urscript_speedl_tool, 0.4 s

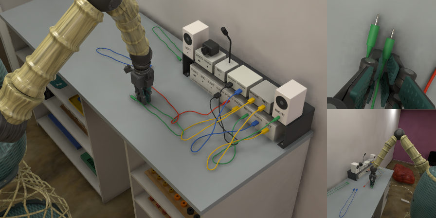R -141 1333 1492, -3 100 4, 75 0 66, 10. Base. Camera 2202, -3 68 73, 100 4 0

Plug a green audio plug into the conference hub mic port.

speedl(in_tool([-0.002, 0.003, -0.036, -0.01, 0.01, 0.06]), a=5)
rq_move(254)
set_base([0.000, 0.000, 0.000])
